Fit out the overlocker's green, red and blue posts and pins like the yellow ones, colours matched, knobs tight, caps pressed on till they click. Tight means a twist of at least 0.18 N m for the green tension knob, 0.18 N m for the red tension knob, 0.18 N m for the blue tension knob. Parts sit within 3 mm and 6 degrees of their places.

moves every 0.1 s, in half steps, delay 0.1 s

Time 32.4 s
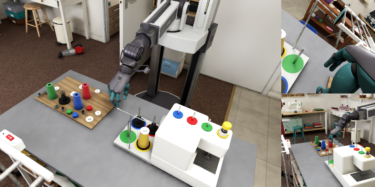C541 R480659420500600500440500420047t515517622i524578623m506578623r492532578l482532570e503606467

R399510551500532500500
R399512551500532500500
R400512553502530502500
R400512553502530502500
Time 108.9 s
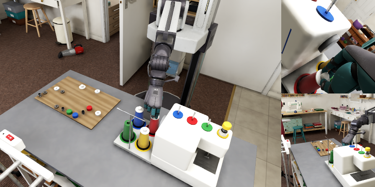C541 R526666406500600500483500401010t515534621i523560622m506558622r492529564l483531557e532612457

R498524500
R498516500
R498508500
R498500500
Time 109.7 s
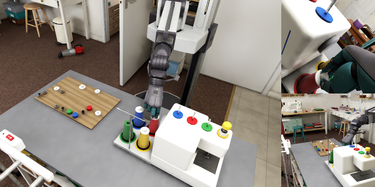C541 R526666406500600500483500401010t515534622i523560622m506558623r492529564l483531557e532611457

Rt500504499i500498500m500498499r500500499
Rt500500499i500501500m500501500r500500501l500500501
Rt500499500r499500500l499500500
R496494501m500501500r500500499l501500500
R492478503500502500500t500499500i500501500m500501500r500500499l501500500
R483460509500506500500t500499500i500502500m500501500l501500500
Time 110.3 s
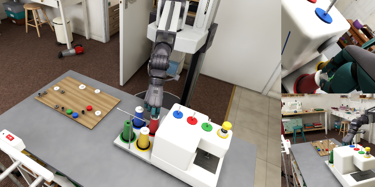C541 R525664406500600500483500401013t515533622i523562623m506560623r492529564l483531557e532609458

R456462524500512500500t500495500i500505500m500506500r500500503l500500502
R426476540500516500500t500492500i500509500m500510500r500499506l500501508
R409492549500518500500t500490500i500510500m500512500r499501509l500500506
R404500552500520500500t500489500i500511500m500512500l500500506
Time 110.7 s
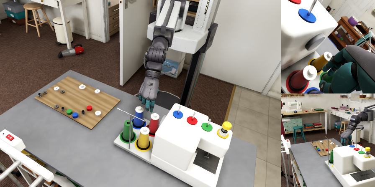C541 R515658412500600500474500403026t515527622i523568623m506568623r493529569l483531561e524604464

R402506552500522500500t500493500r499502505l500501506
R402510552500522500500r499502505l500502507
R402514552500522502500r500501503l500501502
R402514552500522502500r500500502l500501502
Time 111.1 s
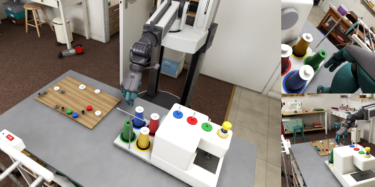C541 R495659423501600499459500409043t515519622i523577623m506577623r491531577l482532568e511606473

R402516552502522502500l500501502
R402516554502520500500
R402518556500520500500
R405518558500522502500l500500501
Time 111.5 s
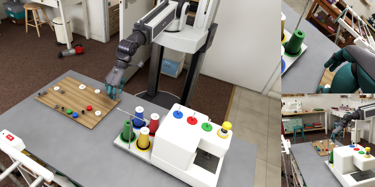C541 R477662433501600500448500415044t515518622i523577623m506577623r491531578l482532570e501607479

R407518557500522502500
R407520559502522502500
R410522563502522502500
R412522565500522502500
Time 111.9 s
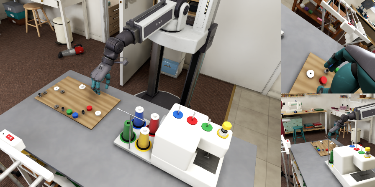C541 R455666447501600500433500425044t515518622i523577623m506577623r491531579l482532570e486611489

R417524568500520502500
R422526573502520502500
R427528578502522500500
R431532581500522500500
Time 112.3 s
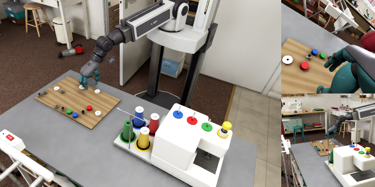C541 R438671462500600500423500436044t515518622i523577623m506577623r491531579l482532570e475616499

R440534582500522502500
R446538581502520502500
R452544574502516502500
R459548564502512502500
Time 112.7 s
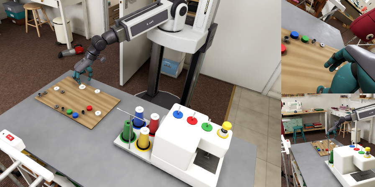C541 R427677477500600499415500447044t515518622i523577623m506577623r491531579l482532570e469620508

R471548544
R482544526
R492528510
hold
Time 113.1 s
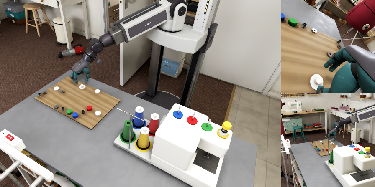C541 R421687488500600500412500452044t515518622i523577623m506577623r491531579l482532570e464628515

hold
hold
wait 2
R502502498
hold
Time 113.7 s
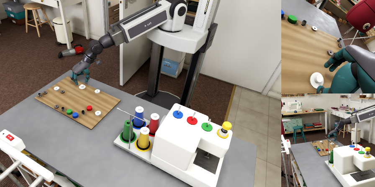C541 R421688488500600500412500452044t515518622i523577623m506577623r491531579l482532570e464629515

hold
hold
R498514498t500503500i500497500m500496500
R498526498t500505500i500495500m500495500
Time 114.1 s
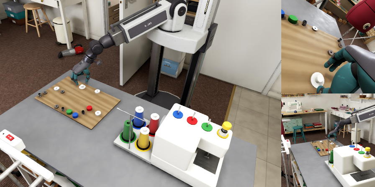C541 R421689488500600500412500452043t515519622i523577623m506577623r491531579l482532570e464630515

R498530498m500495500
R498526498t500499500i501500500m500499500r500500499
R498518500t500504499i500498500m500497499r500500498l501500499
Rt500501500i500499500m500499500r500500499l500500501
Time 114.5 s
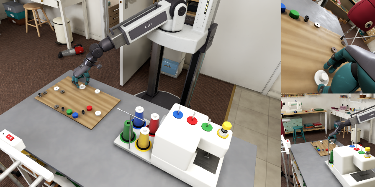C541 R421694488500600500412500452036t515521622i524573623m506572623r491531578l482532570e464634514

Rt500501500i500499500l500500501
R500500498t500505500i500497500m500497500r500500498l500500499
Rt500502500m500498500r500501500l500500501
Rt500504500i500495500m500495500r500501500
Rt500503500i500495500m500496500r500500501
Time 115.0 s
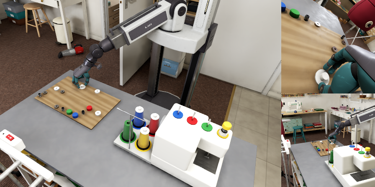C541 R421695488500600500412500452028t515526622i524569623m506569623r491532578l482532570e464635514

Ri500495500m500496500
Rt500503500i500495500m500495500
Rt500504500i500495499
Ri500495499m500495500
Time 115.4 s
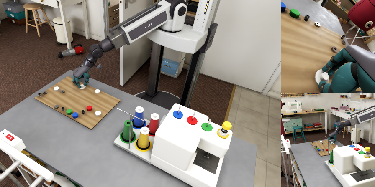C541 R421695488500600500412500452019t515529622i524563623m506563623r491532579l482532571e464635514

Rt500504500m500495500
Rt500504500i500499500m500495500
Rt500499500i500504501m500495500
Rt500502499i500503500m500499499r500500499
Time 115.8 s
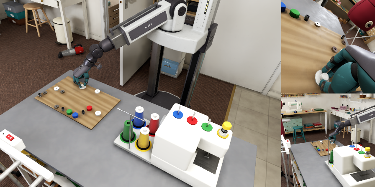C541 R421694488500600500412500452012t515532622i524561622m506558623r491532579l482532571e464635514

Rt500507498i499500500m500498498r500499497l501500498
R500500498t500507498m500499499r500499496l502499496
R500494498t500504499r500499496
R500488500m500497499r500499496l501500497
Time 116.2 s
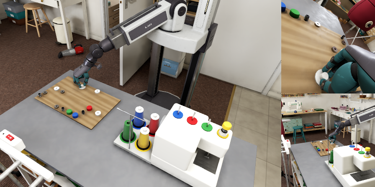C541 R421694488500600500412500452011t516534621i523562623m506559623r492531576l482531568e464634514

R498484500t500503499i500498499m500496498r500499496l501500497
R498480498t500505498r500499496l501500497
R500478498t500505499r500499496l501500497
R500478498i500499500m500497499r500499496l501500497
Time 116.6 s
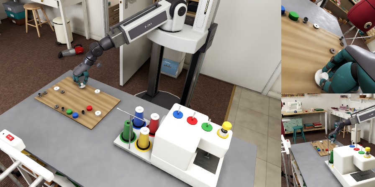C541 R421690488500600500412500452011t516534621i523562622m506558622r492530572l483531564e464631514

R500486500r500500496
Ri500498500
hold
R498500498
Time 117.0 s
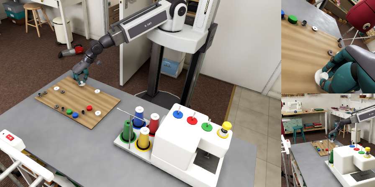C541 R421688488500600500412500452011t516534622i524562623m506558623r492529569l483531561e464629515

R499496496
R509480484500496498500
R525464467500492500500
R541456446500488500500
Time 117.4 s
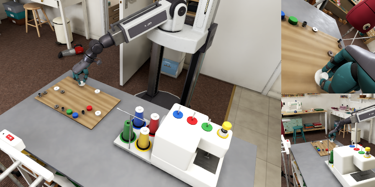C541 R422685486500600500413500450011t516534622i524562623m506558623r492529569l483531561e466626513

R556458429500486500500
R563462420500484500500t500506498m500495498r500500498
R566466415500484498500t500507498i499497500r500500497l501500499
R568470413498484498500t500508497r500500496
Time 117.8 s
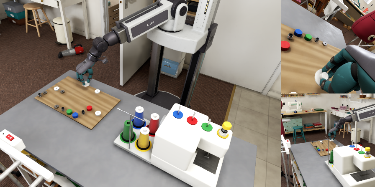C541 R434676471499600501419500441011t516534622i524562623m506558623r492529568l483531561e475619502

R568472413498484498500i499497499l501500498
R566474415500484498500m499495498r499500496l500500498
R566476413500484498500
R568476413498484500500
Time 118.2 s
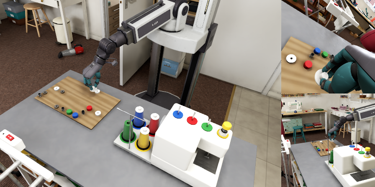C541 R449670453500600501426500433010t516535621i523562622m506558623r492529565l483531558e485614489

R568476413498482500500
R568476413500482498500
R566476413500484498500
R566478415498484498500
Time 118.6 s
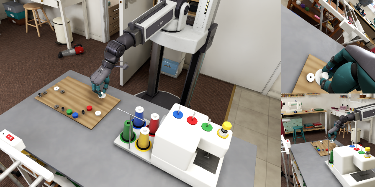C541 R463665435499600501435500424010t516535621i523562622m506557622r492529564l482531557e494610476

R564478417498484498500
R562480418500484498500
R561482420500484498500
R561484422498486498500
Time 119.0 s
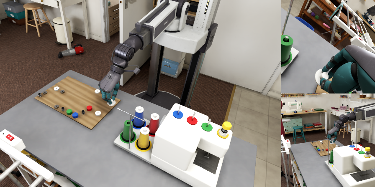C541 R475661419500600501443500418010t516535621i523562622m506557622r492529564l482531557e500607465

R559488424498488498500
R556494427500490498500
R551500432
R539510446498498500500t498504499i500498500m500497499
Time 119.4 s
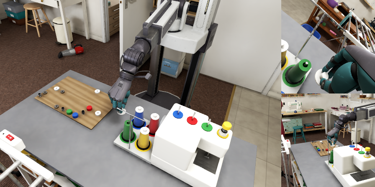C541 R488659403500600501450500413010t516535621i523562622m506557622r492529564l482531557e508605452

R528518462r500501500l501500502
R513514481
R503506495t500505499r500500501l501500503
hold
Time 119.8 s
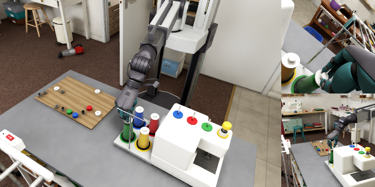C541 R495661395499600500451500413011t514534622i523561623m506558623r492530565l483531558e514608444

hold
Rt501506498i500498500m500495499
hold
R496500501
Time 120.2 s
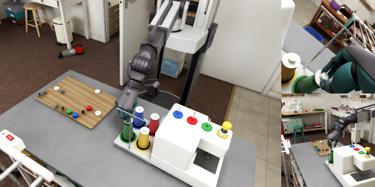C541 R495661395500600500451500413010t515534622i524561623m506557623r492529566l483531559e514608444

R494500503
hold
hold
hold
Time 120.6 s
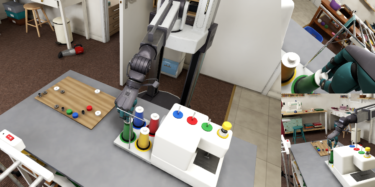C541 R495661395500600500451500413010t515534622i524561623m506557623r492529566l483531559e513608444

R500502500
R500506500
R500510500
R498512498
R498514498
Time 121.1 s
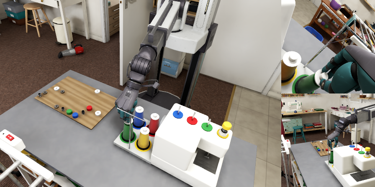C541 R495663395500600500451500413010t515534622i524561623m506557623r492529566l483531559e514609444

R498512500
R498508500
hold
hold
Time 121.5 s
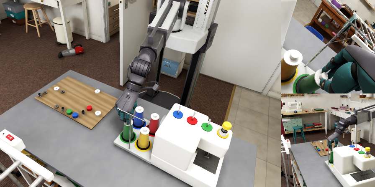C541 R495665395500600500451500413010t515534622i524561623m506557623r492529566l483531559e514611444

hold
R498502500
R498506500
R498508500
R498512500
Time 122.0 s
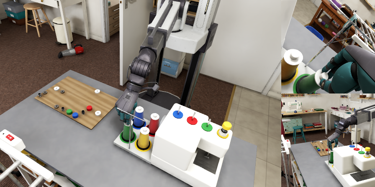C541 R495666395500600500451499413010t515534622i524561623m506557623r492529566l483531559e514612444

R498516500t500507498i500497500m500495498
R498518500t500508497m500495497
R498522500t500509497i499496499r500500497l501500499
R498526500
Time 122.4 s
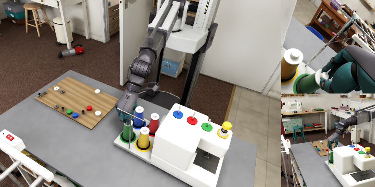C541 R495666395500600499451499413010t515534621i524561623m506556622r492529566l483530559e514612444

Rt501509498m500496499l501500498
hold
R498516498
R498508498
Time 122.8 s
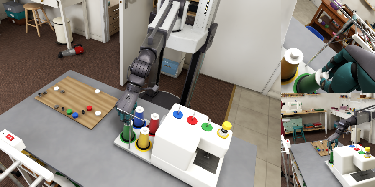C541 R495666395500600499451499413010t515534621i524561623m506557622r492529564l483530557e513613444

R498498500
R498492500
R498492500r499500498
Rt500506498i500498499m500496498r499500499l501501501
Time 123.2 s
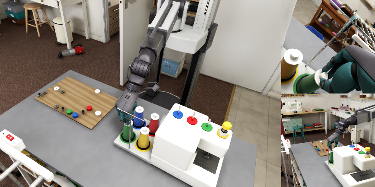C541 R495666395500600500451500413009t516534622i524561623m506556623r492529564l483530557e514611444

Rt500507497i500497499l501501502
Rt500508497
Rt500507498m500497499l500500501
Rt500502500i500499500m500499500r500500499l500499500
Rt500499500i500501500m500501500l500500499
Rm500501500
R498496500t500499500i500501500m500501500
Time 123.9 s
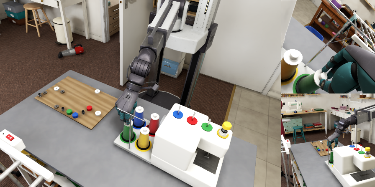C541 R495665395500600500451500413012t515533622i524562622m506557623r492529564l482531557e514611444

R498474500t500499500i500502500m500502500
R498452500t500497500i500504500m500504500
R498442500t500494500i500508501m500509500r500500503l501500504
R498450500t500493500i500509501m500511500l500501505
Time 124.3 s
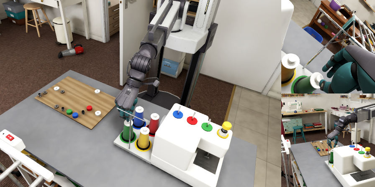C541 R495657395500600500451500413019t515530622i524566623m506562623r492529564l482531557e514604445

R498470500i500506500r499501509l500500506
R498490500i499502500l500501509
Ri499499500r499501504l500501505
Ri500498500r500501503
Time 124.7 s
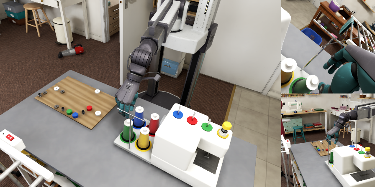C541 R495653395500600500451500413030t515525622i523571623m506570623r491530574l482532566e514601445

Rr500501503l500501502
Rt500496501i500504500m500497499
Rt499486502i497516500m499488495l501500503
Rt500475502i497526498m499474479r500500501l501500503
Rt500472500i494527496m500472468r500500501l500500501
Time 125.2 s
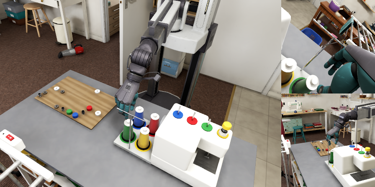C541 R495653395500600500451500413044t515512624i522586623m505556616r491531577l482532569e514601445

Rt500479498i494518496m501481475r500500501l500500502
Rt500488497m501492484
hold
Rm500499496
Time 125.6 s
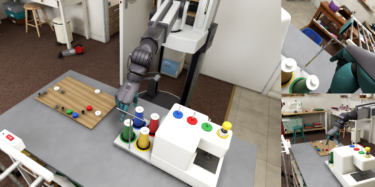C541 R495653395500600500451500413063t515492622i516603619m506537590r491531578l482532570e514601445

R494498503t500502500i499499500
R482494513502502498500t500505500i499495501
R466494526504504497500t500509500i499492502
R449512544506506497500t500510500i500491502
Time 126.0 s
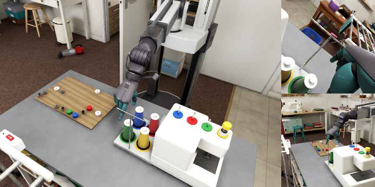C541 R492652398501600501450501413057t515496622i515599620m506537587r491531578l482532570e511600446

R439532556506506497500t500509498i500491501
R431548559506508497500t500511491i500490494
R429554559506508497500t500511488i500490489
R431558559508508497500t500509488i501490485
